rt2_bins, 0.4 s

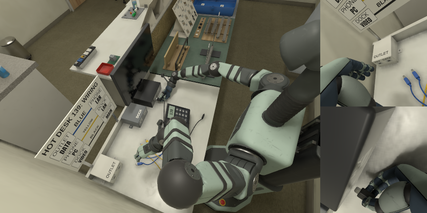R 629 -91 41, 15 99 4, -6 5 -100, 5, tips 9 30 104, 18 47 102, 3 48 104, -8 28 56. L 418 292 226, 4 -5 -100, -64 -77 2, 81, tips 13 11 103, 18 -89 104, 3 -89 106, -11 -90 102. Base. Camera 195 397 942, 37 -40 -84, -83 -55 -10

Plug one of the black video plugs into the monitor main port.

0 136 130 127 129 128 131 255 133 127 129 128 128 128 128 128 128 128 128 128 128 128 128 128 128 128 0 128 128 128 128 128 128 128 128 128 128 128 128 128 128 128
